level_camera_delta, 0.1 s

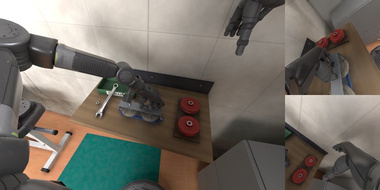R 248 151 342, 0 100 0, 24 0 97, 96, tips 15 -12 123, 21 106 124, 4 106 125, -13 107 122, -28 104 102. L 30 468 349, -1 100 0, -100 -1 0, 16, tips 17 -25 106, 17 -69 107, 6 -44 74, -10 -40 66, -21 -39 60. Base. Head 14 46. Camera 1415, -2 73 68, 100 2 0

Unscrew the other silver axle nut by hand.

R499500500500500500500 L500500500500531500499t500500500i500500500m500500500r500500500l500500500 B500500500
